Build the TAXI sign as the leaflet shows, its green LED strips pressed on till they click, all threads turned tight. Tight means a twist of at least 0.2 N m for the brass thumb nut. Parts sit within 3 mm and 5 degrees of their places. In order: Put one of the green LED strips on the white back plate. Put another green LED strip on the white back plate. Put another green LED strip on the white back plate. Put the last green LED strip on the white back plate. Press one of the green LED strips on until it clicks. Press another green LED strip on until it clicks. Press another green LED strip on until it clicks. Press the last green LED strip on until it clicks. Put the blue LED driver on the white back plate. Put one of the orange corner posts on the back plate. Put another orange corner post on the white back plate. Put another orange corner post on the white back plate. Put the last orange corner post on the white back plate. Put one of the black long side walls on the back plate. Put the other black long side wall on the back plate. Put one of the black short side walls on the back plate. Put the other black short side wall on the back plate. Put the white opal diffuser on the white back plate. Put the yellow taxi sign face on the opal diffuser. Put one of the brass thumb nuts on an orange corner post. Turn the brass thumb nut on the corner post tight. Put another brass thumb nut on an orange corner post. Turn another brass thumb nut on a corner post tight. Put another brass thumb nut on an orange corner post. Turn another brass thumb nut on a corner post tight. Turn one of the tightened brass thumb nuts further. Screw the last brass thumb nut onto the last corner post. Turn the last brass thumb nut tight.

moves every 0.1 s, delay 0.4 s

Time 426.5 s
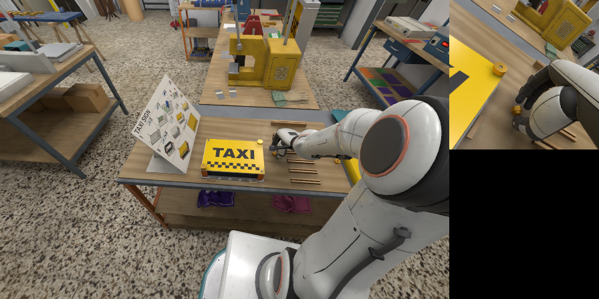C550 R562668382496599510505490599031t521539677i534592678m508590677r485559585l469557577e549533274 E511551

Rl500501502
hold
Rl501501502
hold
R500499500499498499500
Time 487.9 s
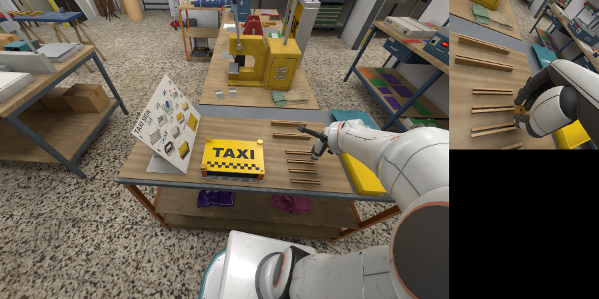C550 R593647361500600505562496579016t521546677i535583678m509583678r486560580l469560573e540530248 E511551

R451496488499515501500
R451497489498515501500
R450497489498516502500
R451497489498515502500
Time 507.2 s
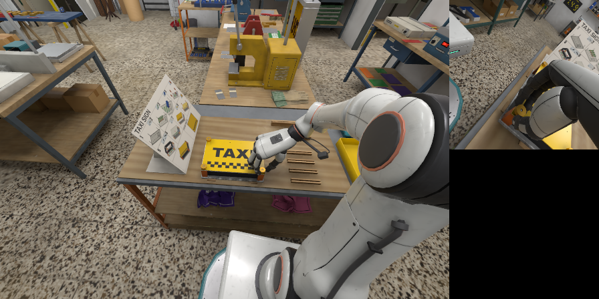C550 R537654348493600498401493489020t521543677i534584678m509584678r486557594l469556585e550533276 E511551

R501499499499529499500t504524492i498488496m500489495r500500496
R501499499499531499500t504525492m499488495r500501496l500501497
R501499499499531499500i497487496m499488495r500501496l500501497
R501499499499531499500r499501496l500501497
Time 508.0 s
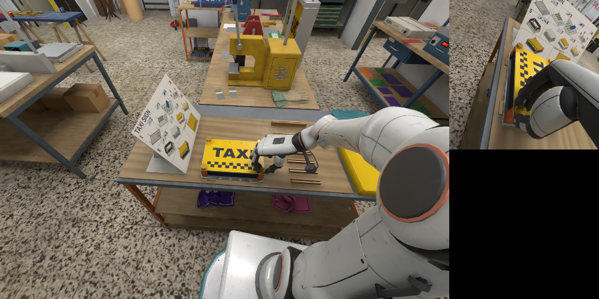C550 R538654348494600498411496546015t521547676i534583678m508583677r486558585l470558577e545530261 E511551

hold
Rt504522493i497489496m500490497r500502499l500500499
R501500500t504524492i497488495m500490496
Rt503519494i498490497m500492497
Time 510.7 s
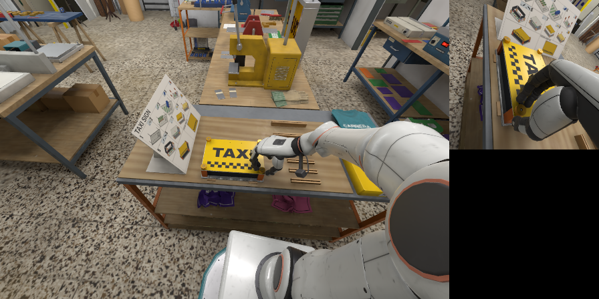C550 R537654348495600500415496553030t521541676i533592678m509593679r486558593l470555585e544530257 E511551

R500500500499481500500t500504500i500496500m499494500
R500500499499493500500t500504500i500496500m499494499
Rt500504500i500495500m500494499
Rt500499500i500495500m500495500
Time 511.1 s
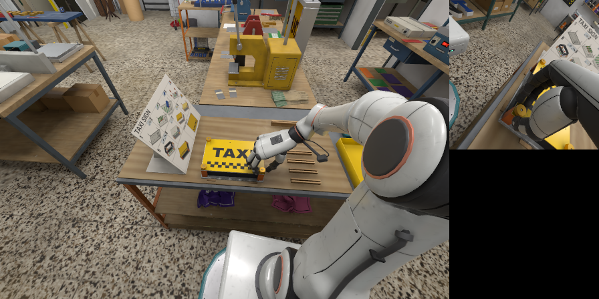C550 R537654348494600500401494488030t521541676i533592678m510593678r486558593l470555585e549533275 E511551

Ri500495500m500496500
Ri500495500m500501500
Rt501508498i500498499m500498499
R501500500500502500500t502518495i499495497m500494497r500500497l500501497
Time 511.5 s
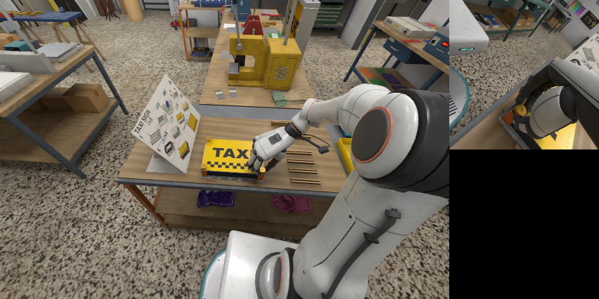C550 R537654348494600499404494471021t521544677i533587678m509585678r486558593l470555585e550535280 E511551

R501500500500511500500t502521494i498493497m499491496r500500496l501501496
R500500499499520500500i498492497r500500496
R500499500498528499500t502521494i498490497m499491496r500500496l501501496
R500499501498534499500t504523493i498490497m500489496r500500496
R500499502499537500500t506526491i497489496m500487495r499501496l501501497
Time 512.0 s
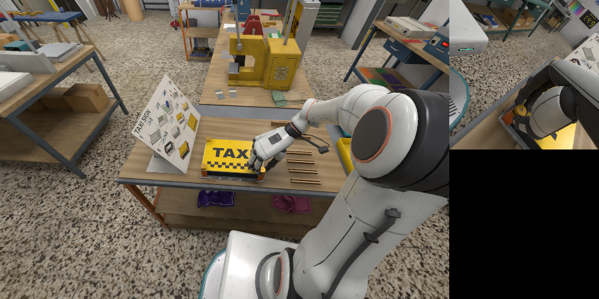C550 R537654348493600499404493473017t521545676i534584678m509583677r486558593l470555584e550534280 E511551

R500499503500538500500t508526492m500487496r499501496l500501497
R500500501499537499500m500487495r500501496l500501497
R501500501499537499500t504526491r500501496l500501497
R501500501499531499500
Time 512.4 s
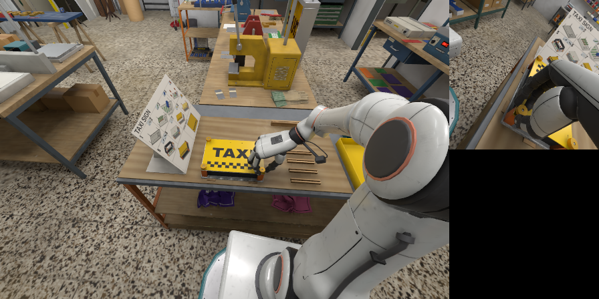C550 R537654348494600497401494511015t518547676i535581677m508584677r486558587l470557579e548532271 E511551

R501500500499525499500t506527491i497492497m498488495r499502498l500501498
R501500500500515499500
hold
Rt509527491i498491497m499487495r500501499l500500499
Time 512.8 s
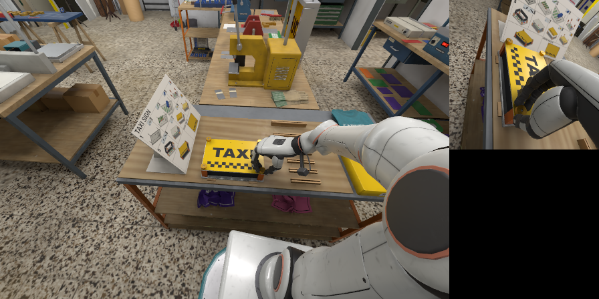C550 R537654348493600498421496562016t519546676i534581677m510584677r486559582l469558575e543530255 E511551

R501500501
Rt507520494i499492498m500491497
Rt501507498i499497499m500498499
Rt499500500i499500500m500502500r500499501l500500501
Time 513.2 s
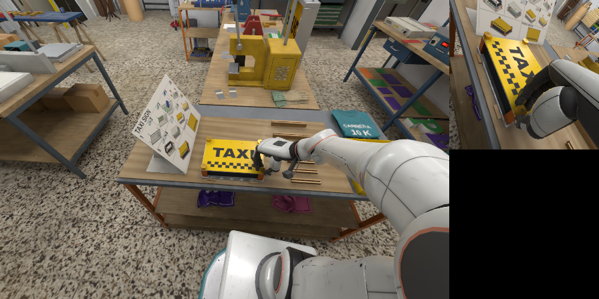C550 R537654348494600499438497579015t518546676i533582677m508583677r485560580l469559573e541530247 E511551

Rt499499500i499501500m500503500
Rt500499499i500502499m500503500
Rt500498499i500502499m500503500l501500500
Rt501496500i500505500m500506501r500500502l501499501
Rt502497501i500506501m501507501r500497504l501499502
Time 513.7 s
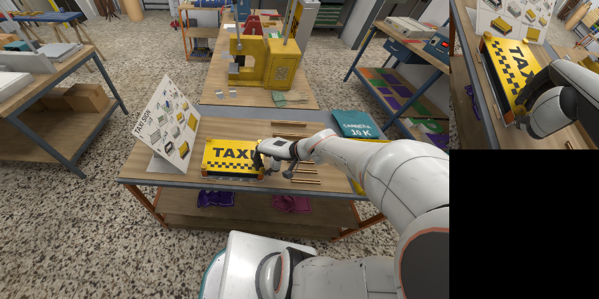C550 R537654348494600499438497579018t518544677i533584678m508583677r486560580l468559573e541530247 E511551

Rt502499501m501507501r500498509l501497505
Rt502501500m501506501l501498508
Rr500500506
Rm501503501l501499505
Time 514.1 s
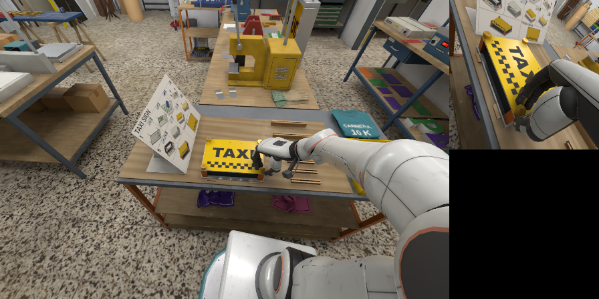C550 R537654348494600499438497579025t518541676i533588677m508588677r486560582l469559574e540530247 E511551

Rr500500503l500500502
R500500500499498500500l501500502
R500500499500490500500m500501501r500500502
R500501499501479501500
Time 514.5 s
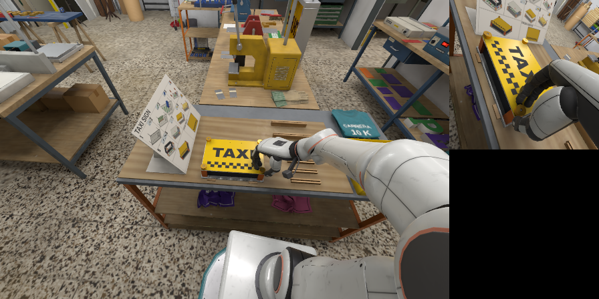C550 R537654348494600499438497579029t521542676i533591678m509593677r486557591l469556582e540530247 E511551

R500501500502470501500m500500501
R501501501502464501500m500500501
R501501500501462500500m500500501
R500501500501463500500
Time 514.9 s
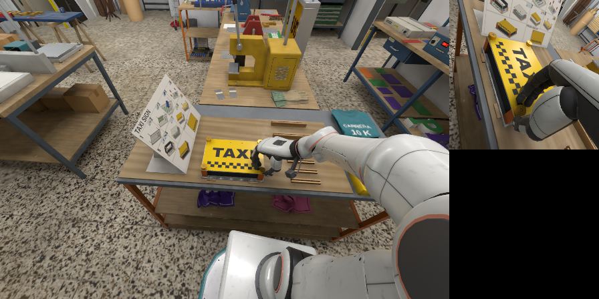C550 R537654348494600499430497572030t521542676i533591678m510594678r486557594l470556584e541530249 E511551

R500501499501467501500m499500500
R500501499500474501500t501502500i500497500m500496500
R500501499499485500500t501504500i500495500m500494499
R500500500499495500500i500495500m500494500
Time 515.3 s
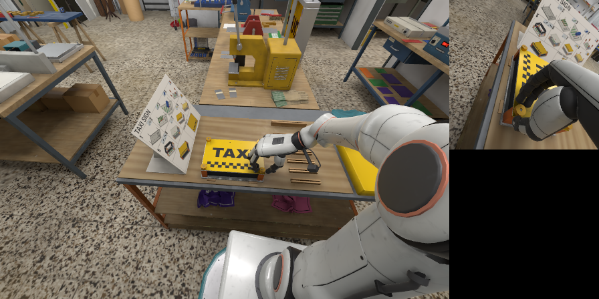C550 R537654348495600500403495526029t521542676i533591678m509592678r486557594l470556584e546531264 E511551

Rt500498500i500495500m500495500
Rt500498500i500494500m500495500
Ri500494500m500495500
Ri500499499m500495500
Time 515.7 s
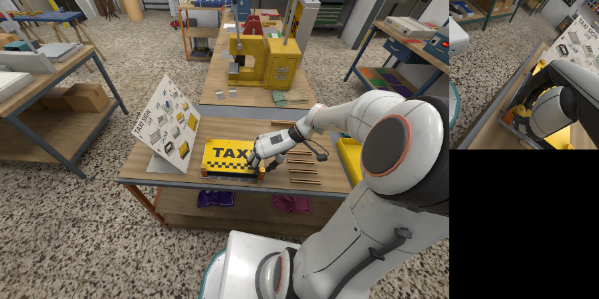C550 R537654348494600499400494494023t521543676i534588678m509588678r486557594l470556584e549533274 E511551

Rt500501500i500497499m500499500
R502501499500501500500t501513497i499492497m500495497r500500498l500500499
R502501499499508500500t502525492i497486495m499489494r500500496l500500496
R501501499499516499500t503533488i496482493m499485492r500500496l501500496
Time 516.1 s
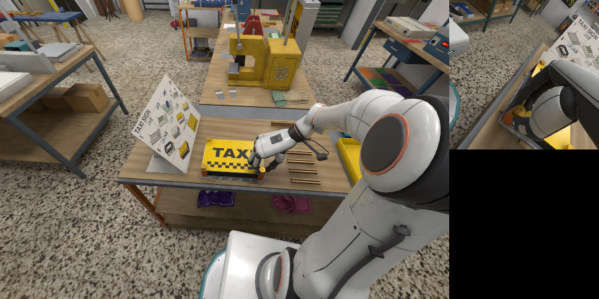C550 R537654348493600499400493494020t521541677i534584679m509582678r486557594l470556584e549533275 E511551

R501500499499523499500t504531489r500500496l501501496
R501500499499527499500m499485493r500500496l501501496
R501500499499530499500t507531489i497484494r500500496
R502500500499530499500r500501496l500501497
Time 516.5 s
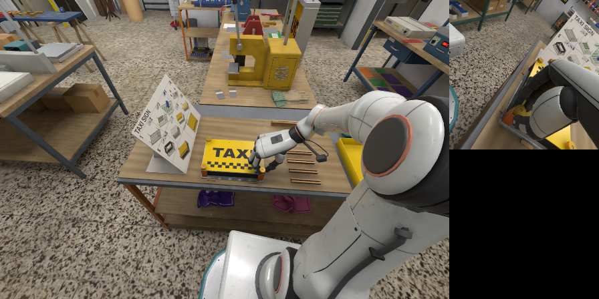C550 R537654348493600498400493503016t520545676i534582678m509581677r486557591l470556582e549533274 E511551

R502500499499529499500t511531490r500501496l500501497
R501500499499529499500
R501500499499526499500t514530490r499501496l500501497
R501500499499521500500
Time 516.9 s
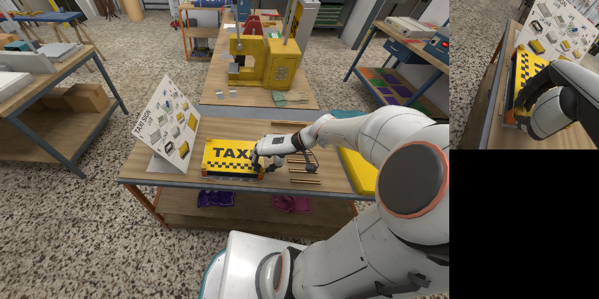C550 R537654348494600498409495542013t515546675i534580677m509581677r486557586l470557577e546531263 E511551

R501500499500512500500t516530489i496484494m499484493r499502498l500501498
R501500499500505499500
hold
Rt518530489r500502499
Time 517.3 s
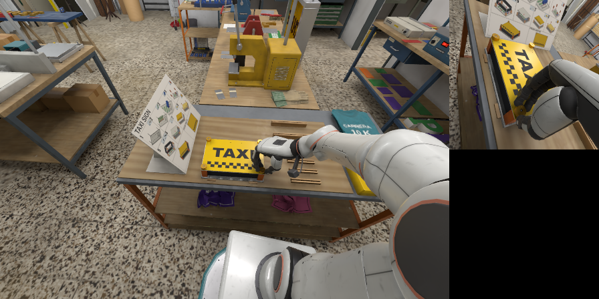C550 R537654348494600498433497574013t514547675i535580677m509581677r486558581l469559573e542530251 E511551

Rt514523493i496488496m498488495r500501499
Rt505508498i498496498m499496498
Rt499500500i500500499m500501500r500499500
Rt500499500i500501500m501501500
Rt500498500i500501500m501502500
Rt501498500i500501500m501502500
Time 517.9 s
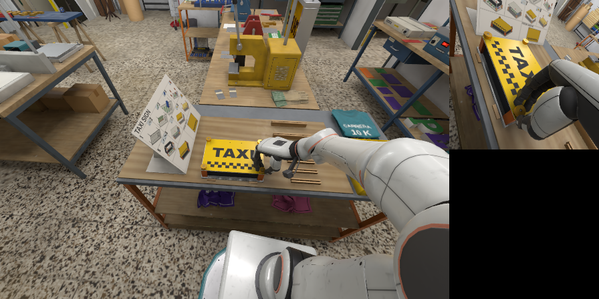C550 R537654349494600499438497578013t514547675i535581678m509581677r486561580l469559572e541530247 E511551

Rt502494500i500506500m500507500r500499502l500499502
Rt505495501i500509500m499510501r500496504
Rt505498501i499510500m499510501r500498508l500499506
Rt505501501i498506500m499507501l501499504
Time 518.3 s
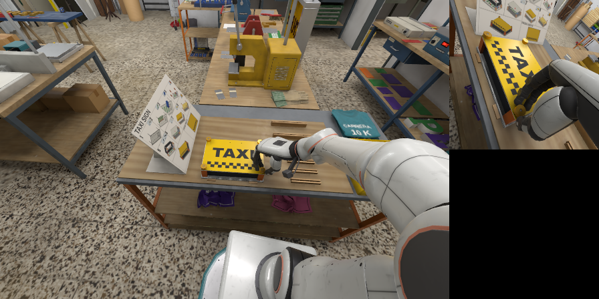C550 R537654348494600499438497578018t513544675i536583678m510583677r486560580l469559572e541530247 E511551

Ri498500500m499505501r500499505l501498508
Rr500500503
Ri500498500m500502501r500500503l501498504
Rm500501501r500500503l501500502
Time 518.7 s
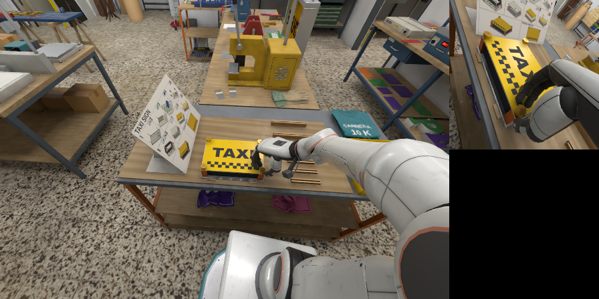C550 R537654348494600499438497579032t518540676i535593678m509592677r486557586l469558577e541530247 E511551

Rm500500501r500500503
R500500500500498500500l500500501
R500501500501486500500m501499501r500501501
R501501499501473501500
R501501500501462501500
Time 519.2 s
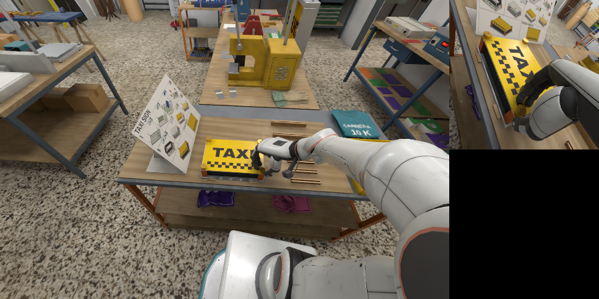C550 R537654348494600499438497579031t521541677i534592678m508594677r486556591l470555584e540530247 E511551

R501501500502455501500m500500501
R500501500502458501500
R500501500501467501500t501503500i500498500m500497500
R500501499499481500500t501505500i500496500m500494499
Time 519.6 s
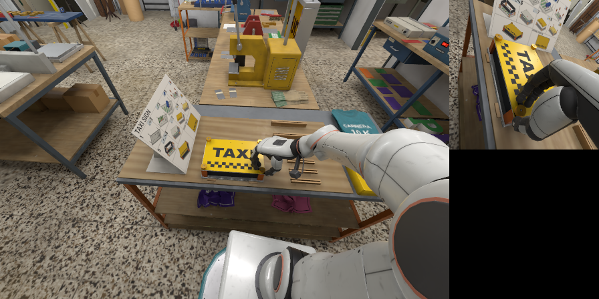C550 R537654348494600499423496564030t521541677i534592678m509593678r486557593l470555584e543530253 E511551

R500501499499493500500t501505500i500496500m500494499
Rt500505500i500496500m500495500
R501500499t500499500i500495500m500495500
Ri500495500m500495500
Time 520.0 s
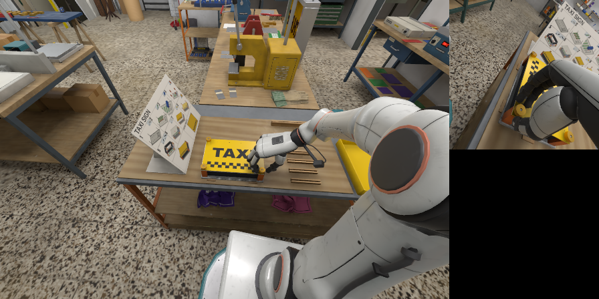C550 R537654348494600500401494509028t521542677i534591678m509591678r486557593l470555585e548532270 E511551

Rt500502499i499500500m500499500
Rt501515496i499495498m500495497r500500498l501500498
R501501499499502500500t503527492i498490496m499490495r500500496l501501496
R500500499499508500500t504534487i498484494m499484492r500500496
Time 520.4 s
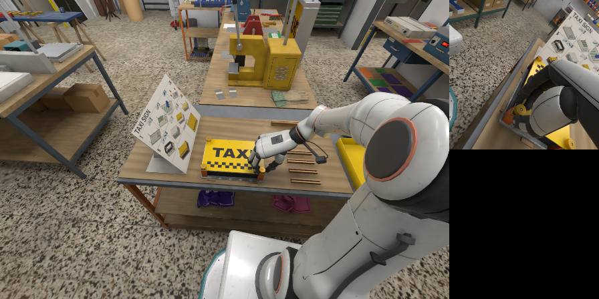C550 R538654348494600499400494503020t521545677i534586678m509585678r486557593l470555585e549532273 E511551

R500500499499515500500t504533488m499485493r500500496l501501496
R500500499499521500500r500500496l501501497
R500500499499525499500r500501496l500501497
R500500499499527499500t508532489i496486495r500501496l500501497
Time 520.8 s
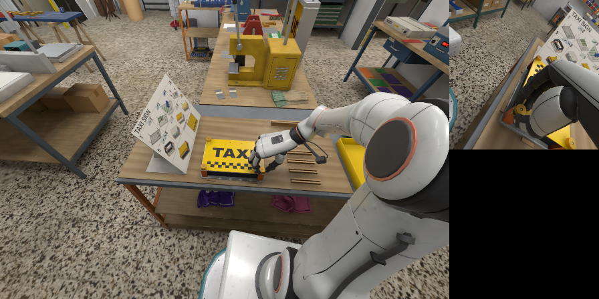C550 R538654348494600498400494505015t520547676i534584678m509583677r486557590l470556582e549532273 E511551

R500500500499527500500
R500500500499527500500t512532488r499501496l500501497
R499499499499526499500
R499499499499522499500t514532488i496485494r499501497l500501497
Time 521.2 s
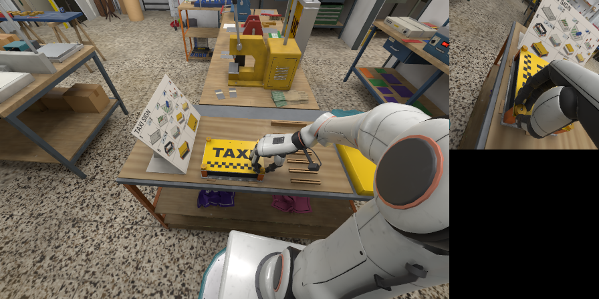C550 R538654348494600498407495537014t515548676i535583677m509583677r486558586l470557577e547531265 E511551

R500499499500518500500
R500500499500511500500t516531488r500502498
R498499498i496483494m499491496l500500499
hold
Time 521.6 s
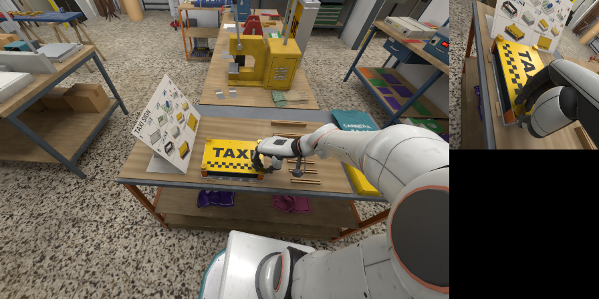C550 R538654348494600498428497570012t514549675i534584677m509581676r486558581l469559574e543530253 E511551

Rt517530489i496482493m500493497r499502500
Rt513523492i497486495m500495498r500501500
Rt504508498i499495498m500498499
Rt500499500i500501500m500500499r500499500
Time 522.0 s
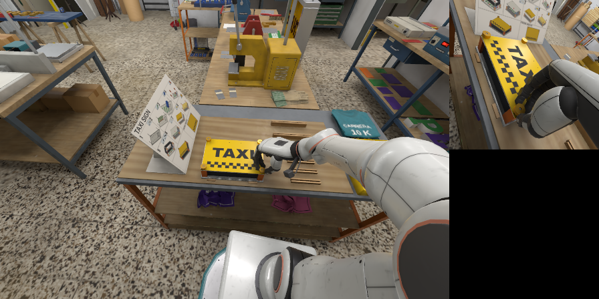C550 R538654348493600498438497579010t514550675i534585678m508578675r486560579l469559572e541530248 E511551

Rt500499500i500501500m500501500r500499500
Rt501499500i500502500m500502500
Rt501499500i500502500m500502500
Rt502494500i500506500m500508501r500499502l500499502
Rt506493500m501511501r500498506l500499504
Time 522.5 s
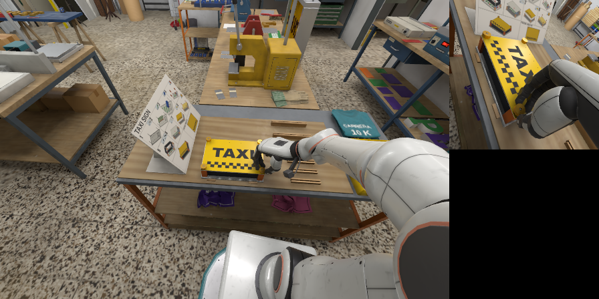C550 R538654348494600499438497579013t513548675i534586678m508579675r486560580l469559572e541530247 E511551

R499500499t507495501i500502500m501512502l501498504
Rm501505501r500498509l502498507
Rt502500501m500501501l501500505
Rm500500501r500500506l500500504
Rt501501500m500500501r500500503l500500502
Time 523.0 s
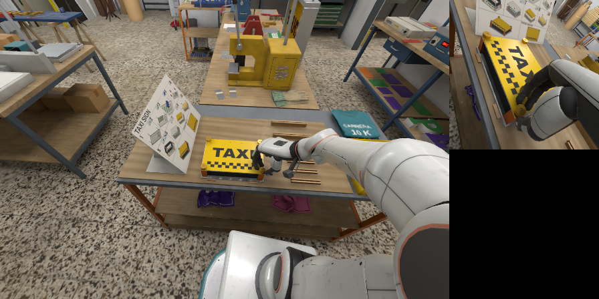C550 R538654348493600498438497579026t516543675i534592678m508587676r486559582l468558574e541530247 E511551

Rm501501501r500500502l500500502
Rm501501501l501500502
R500500500500498500500
R500500500501487500500l501499501
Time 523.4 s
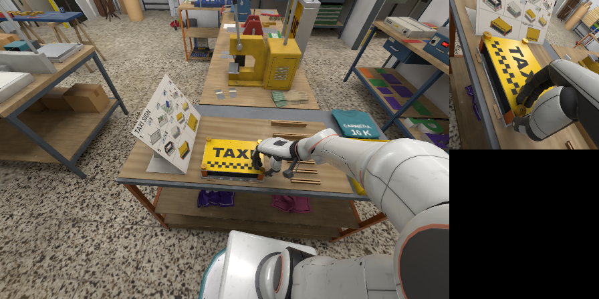C550 R538654348493600498438497579030t520541677i534591678m509591677r486557591l469557581e541530247 E511551

R500501500501474500500m500501501l500499501
R501501500502463500500l500499501
R501501500502456501500
R501501500501459501500
R501501500501467501500t500503500i500498500m500497500
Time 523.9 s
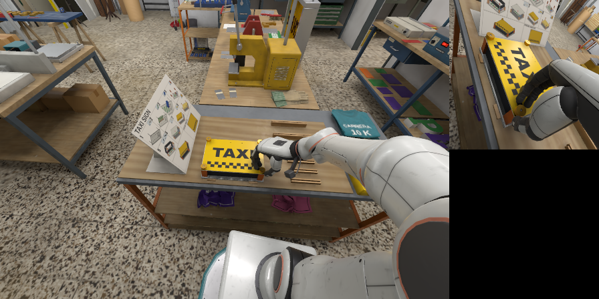C550 R537654348494600499432497573029t521541677i534591678m509592678r486557593l470556584e541530250 E511551

R500500499500481501500t500505500i500496500m500494500
hold
R500500498499499500500t500504500i500496500m500494500
Rt500499500i500496500m500494500
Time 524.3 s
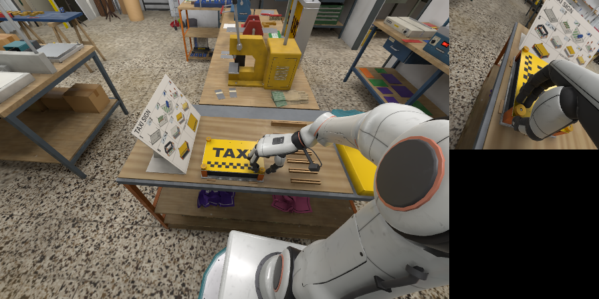C550 R537654348494600500403494523029t521541677i534591678m509592678r486557593l470555584e547531267 E511551

Ri500496501m500499500
R500501499i500496500
Rt501503499i500500499m500498499
R501501499500502500500t502519495i498493497m499490496r500500498l500500498
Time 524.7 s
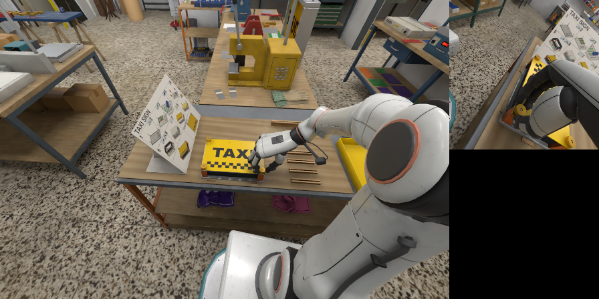C550 R538654348493600499400494506020t521545677i534587678m509585678r486557593l470555584e549532272 E511551

R501500499499509500500t504534488i497486495m499483493r500500496l501501496
R501500499499517499500t506544481i496480492m498478489r500500496
R500500499499520499500t507543482m498479490r500500496l501501496
R500500499499519500500i496480491r500500496l501501497
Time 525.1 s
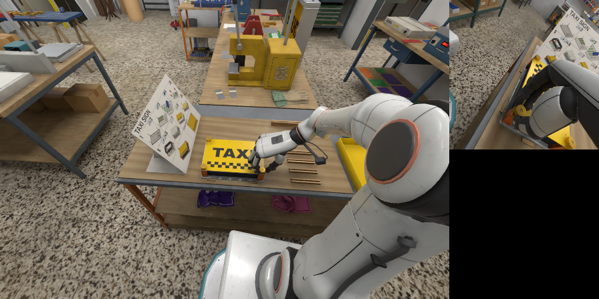C550 R537654348493600499400493506020t521543677i534584678m509584678r486557593l470555584e549532272 E511551

R500500499500512500500i496480492r500500496l501501497
Rt512542482r499501496l500501497
R500500500500501500500
Rt513542482r500501496l500501497
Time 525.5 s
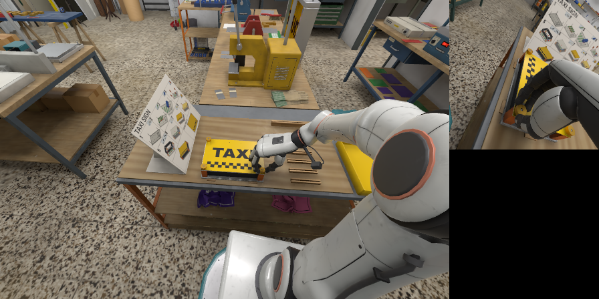C550 R537654348494600498404494527014t517547676i533583677m507581677r486557589l470556580e547531266 E511551

R500500500500502500500
R500500500499508500500m501481491r500501497l500501497
R500499499499513500500t512541482i496478491m501484492r499502498
R499499498499516499500
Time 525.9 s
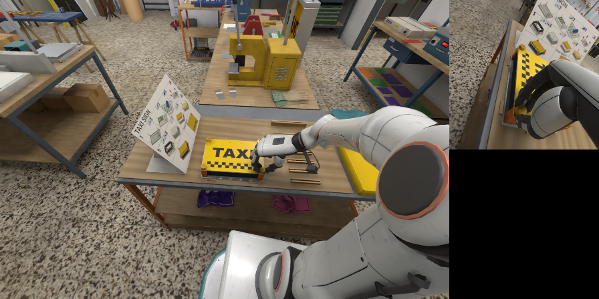C550 R537654348494600499407494536013t515548676i533583677m506581677r486557584l470558576e546531263 E511551

R499499498499515499500
R500499498500509500500t513541482r500502499
hold
hold
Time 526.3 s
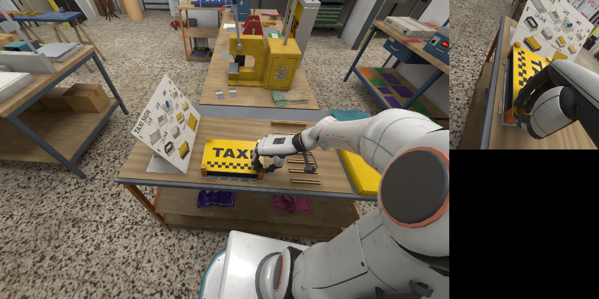C550 R538654348493600498411495546012t517548675i534584678m507578677r486559580l469559573e545530260 E511551

R499500499499508500500
R499500499499515500500t515541483i495478491
R500499498499516499500
R500500499499515499500t518541483
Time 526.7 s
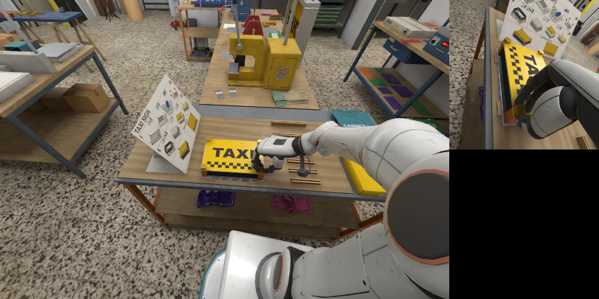C550 R538654348493600499418495558012t516548675i534583678m507580677r486561579l469559572e544530256 E511551

R500500499499511500500
Rt518541482i496476490m500488494
hold
hold
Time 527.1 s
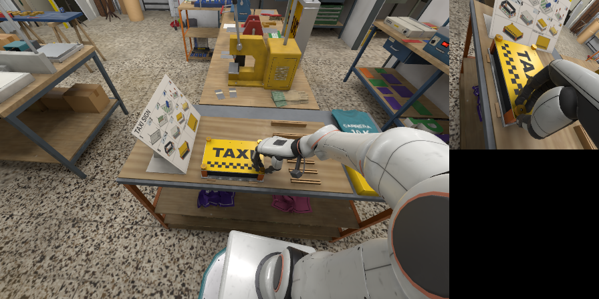C550 R538654348494600499429497570012t514549675i533583678m507580677r486561579l469559572e542530251 E511551

Rt510521493i498487495m501495497
Rt500500501i500499500m500499500
Rt500499500i500501500m500501500
Rt500499500i499502500m499501500
Rt501499499i499502500m500502500
